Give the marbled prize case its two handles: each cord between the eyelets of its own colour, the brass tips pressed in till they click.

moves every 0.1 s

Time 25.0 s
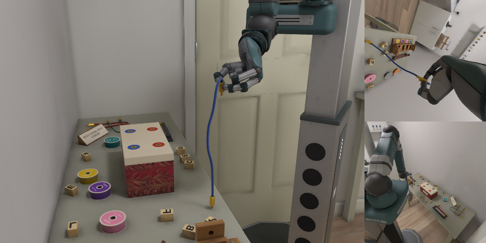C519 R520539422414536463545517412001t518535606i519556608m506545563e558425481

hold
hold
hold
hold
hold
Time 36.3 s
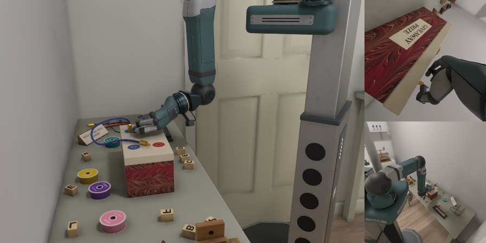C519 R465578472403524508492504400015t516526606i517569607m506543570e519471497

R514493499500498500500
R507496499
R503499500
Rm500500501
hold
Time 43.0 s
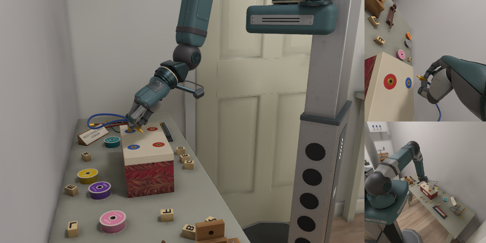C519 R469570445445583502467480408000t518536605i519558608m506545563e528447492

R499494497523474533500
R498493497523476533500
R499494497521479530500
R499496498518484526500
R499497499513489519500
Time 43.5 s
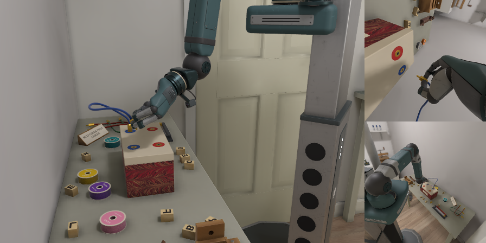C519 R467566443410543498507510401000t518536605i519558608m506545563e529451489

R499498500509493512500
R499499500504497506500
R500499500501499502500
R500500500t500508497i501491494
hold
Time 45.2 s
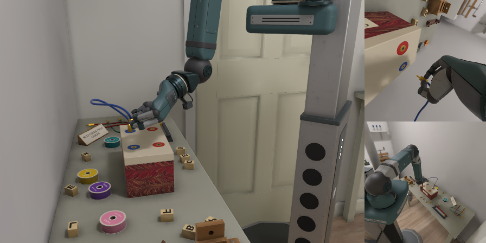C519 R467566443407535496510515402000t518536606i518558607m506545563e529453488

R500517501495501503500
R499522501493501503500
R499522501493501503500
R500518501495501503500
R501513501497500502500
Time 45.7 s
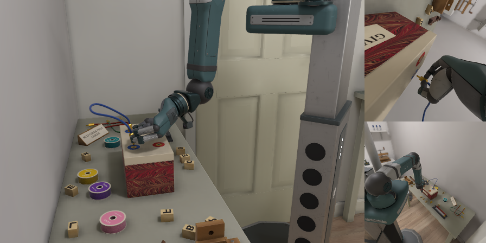C519 R466576444405530495507506400000t518536606i518558607m506545563e527467487

R501509500
R500505500
R500504500
R500504500
hold
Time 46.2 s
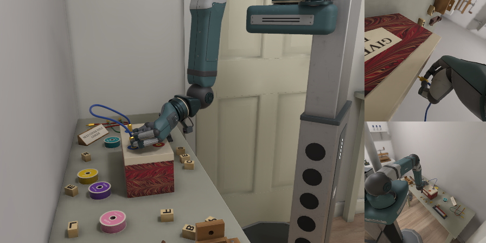C519 R466578443405529495507505400000t517536606i518558607m506545563e527471487

hold
hold
R501501501500500500500
hold
hold
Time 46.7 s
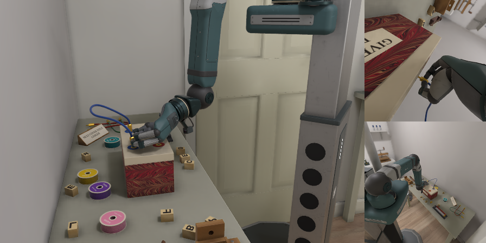C519 R466578443405529495507505400000t517536606i518558607m506545563e527471487

hold
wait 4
R500503501t502509496i502489493
R501505501500500501500t503513493i503486490
R501507502500500502500
R502508502500500502500t503514492i503485490
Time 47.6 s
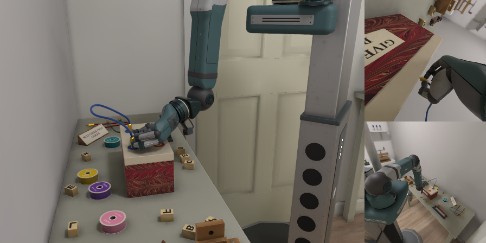C519 R466579443404528494507504400000t517536606i519558607m506545563e527472487

R502509502500500502500
R502510502
R502510502501500501500t505514493
R502510503501500501500
R502510503t505515491i502485491
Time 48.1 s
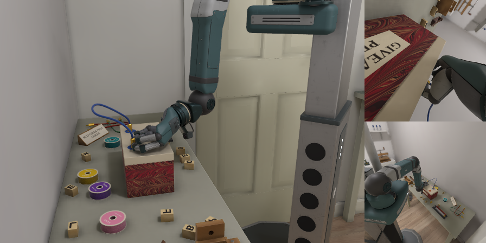C519 R467580443403525494508504400000t514537606i520558607m506545563e527475487

R502508502501500500500
R502507502
hold
R501506502
hold
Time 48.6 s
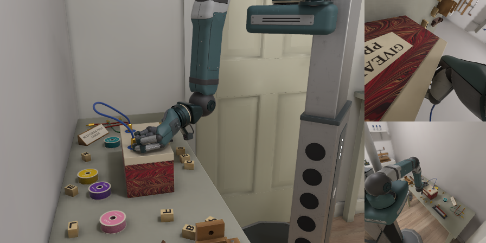C519 R467581444403524493508504400000t513537605i518558608m506545563e527476487

hold
hold
R500503500t504509496i502490495
R499500498t501502499i501498499
R499500497500500500500t500498500i500502500
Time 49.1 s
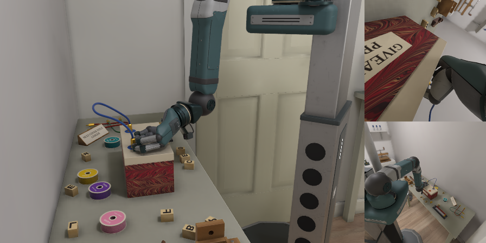C519 R467580443403525493508504400000t513537606i519558608m506545563e527476487

hold
hold
hold
R499498500
R499496499
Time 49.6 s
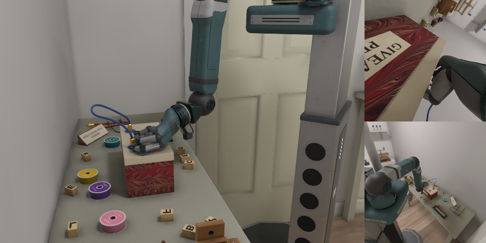C519 R467580443403524493508504400003t513535605i518560608m506545563e527476487

R499493499
R499492499t500501500
R499491499
R499491499
R499492500
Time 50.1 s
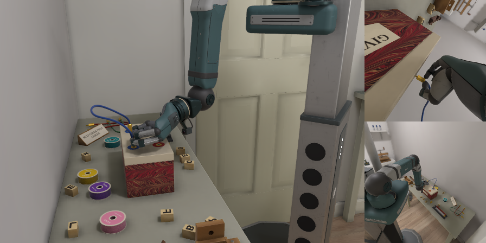C519 R466576442403524493508504400002t514535606i518560608m506545563e527472487

R499494500
R499496500t502500500m500499504
R500498500t503499501m500499506
hold
Rt502499501m500500506
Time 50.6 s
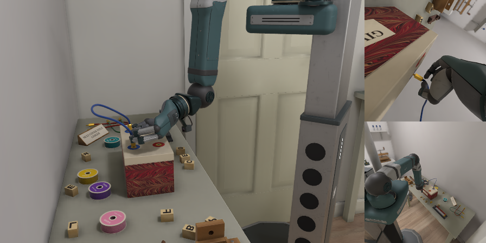C519 R466574442403524493508504400002t516535606i518560608m506544568e527470487

Rm500500505
Rt501504500i500495500m500500505
hold
Ri501495500
Ri501495500
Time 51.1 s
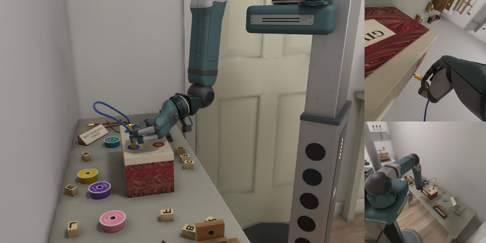C519 R466574442403524493508504400000t517537607i519556608m507544574e527470487

Ri501495499
Rt500498499i500494499
hold
Rt501506496i501494496m500500499
Rt502514493i503490492m500500497
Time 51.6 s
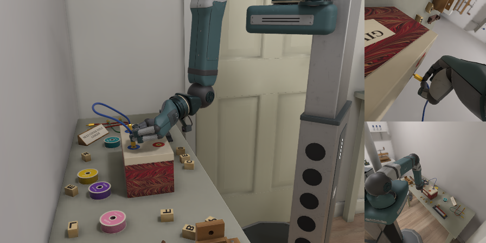C519 R466574442403524493508504400000t518535606i519552608m507544574e527470487

Rt502519490i503486489
Rt502518490m500500497
Rm500500497
Rm500500497
Rm500500497
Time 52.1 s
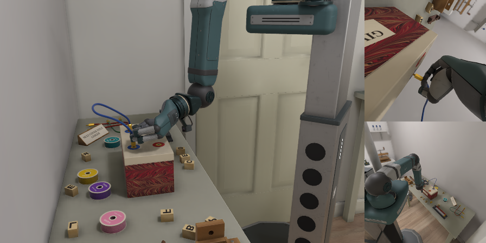C519 R466574442403524493508504400000t518538606i520552608m507544569e527470487

R501501501m500500497
R501502502m500500497
R502502502m500500497
Rm500500497
hold
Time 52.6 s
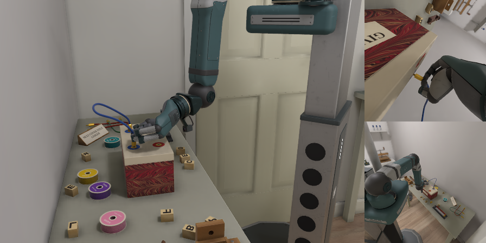C519 R467574443403524493508504400000t518538606i520552608m507544564e527470487

Rm500501498
hold
R500503500
R500505500
R500507501
R500509501
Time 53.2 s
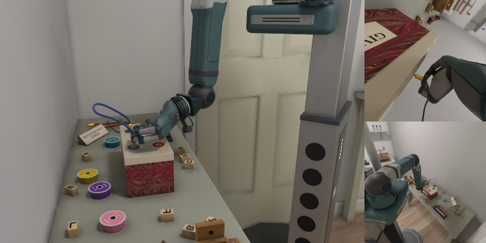C519 R467575443403524493508504400000t518538606i519552608m507545563e527470487

R500510501
R500512501
R501513502
R501513501
R502513501
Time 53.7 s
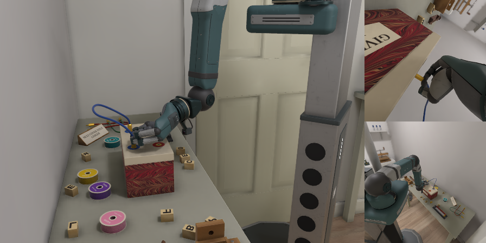C519 R466576443403524493508503400000t517537606i519552608m507545563e527472487

hold
hold
hold
R502511501
R502507501
R501504501
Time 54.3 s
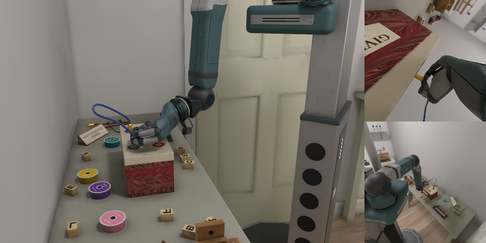C519 R466576443403524493508504400000t517537606i519552608m507545563e527472487

R501500501501500500500i503485489
R501497501
hold
hold
hold
hold
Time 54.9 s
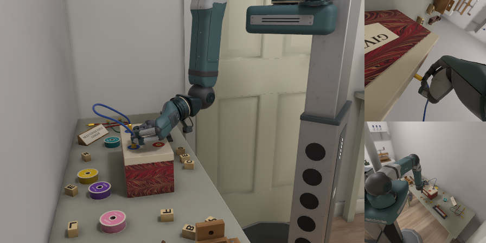C519 R466575443403525493508505400000t518538606i519552608m507545563e527471487

R500500500t502511493i502492493m500499503
Rt500499498i499505498m500498507
R501500500t500491500i498514500m500499507
R503499500t500489501i498516500
R507497501500499500500t500489502
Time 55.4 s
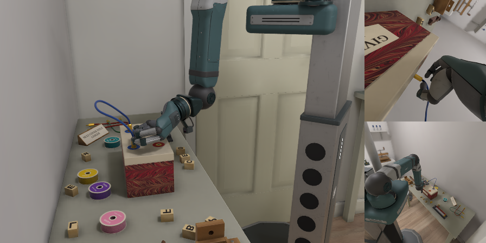C519 R467575443403524493508504400011t517529606i517566607m507544570e527471487

R514492501500498500500t500495500i500505500m499500505
R520489502500498500500
R519490502500498500500i500499500
R514493502500498500500m500500501
R507496501
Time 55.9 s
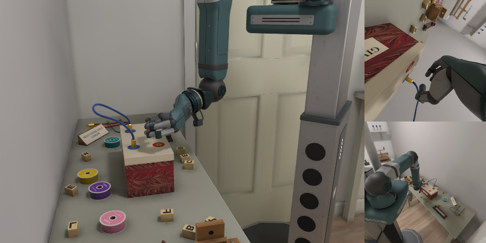C519 R476571443404525490512505401015t518526606i517568607m506544574e529465485

hold
hold
hold
R502496505499501496500
R504491512497503491500
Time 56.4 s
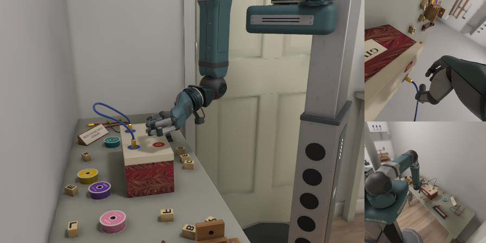C519 R476570445405528491511503401015t518526606i517568607m506544574e529463485

R506484523495507484500
R507479534493511478500
R502479544491516474500
R494484552489521472500
R484492557487526473500
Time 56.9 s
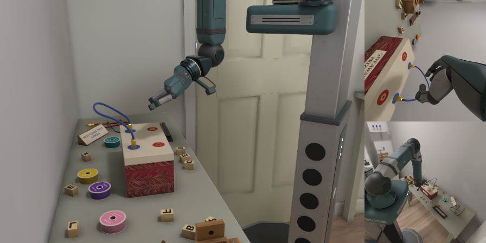C519 R478563463421561504487490401015t518526606i517568607m506544574e527442495

R475500559485528476500
R470505561485530478500
R468507561485531479500
R467508561484532481500
R467509561484532483500
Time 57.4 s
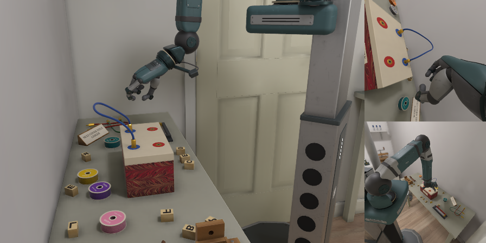C519 R464567497462591515428481434015t518526606i517568607m506544574e519436515

R466512559484531485500
R464514557485530487500
R461517554486529489500
R459519552487527491500
R458521551487526492500
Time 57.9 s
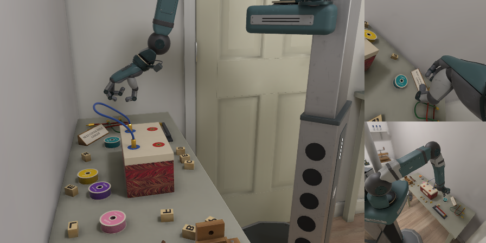C519 R445576524488599502402489484015t518526606i517568607m506544574e511443533

R459521550487525493500
R459522549488524495500
R460523547489523496500
R462526544491520497500
R465528541493516498500
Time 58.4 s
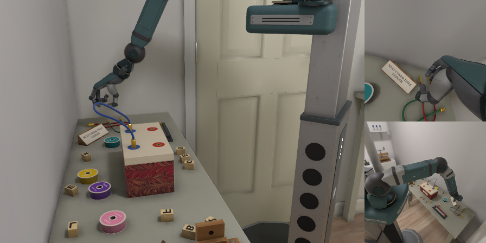C519 R425588546495599484403500526015t518526606i517568607m506544574e506461547

R470528534495512500500
R476525526497508501500
R483519518499504502500
R489513512500502502500
R495506505500501501500
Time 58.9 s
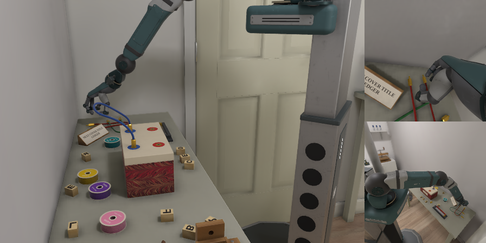C519 R415598557493598481407500537015t518526606i517568607m506544574e506482553

hold
R500500500
hold
R500501500t499497500i499503500
R499504496502497500500
R498508492504494499500
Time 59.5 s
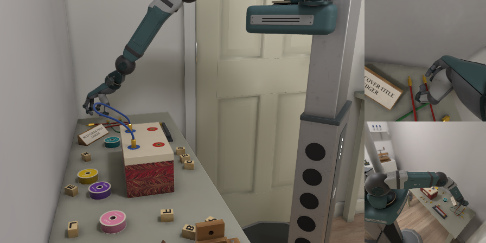C519 R415599556493598481407500536018t517524606i517570608m506544574e506483553

R498515488505491498500i500501500
R497520487506490498500
R498522490504493499500
R499520494502497500500
R500515497
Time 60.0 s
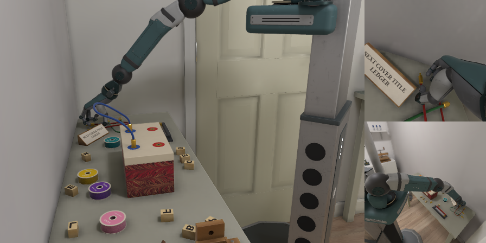C519 R414609552498599488403500523019t517523606i517571608m506544574e509497550

R500510499499501501500
R499505503497505501500
R497502507494509502500
R497501510492512503500
R497500511491514504500
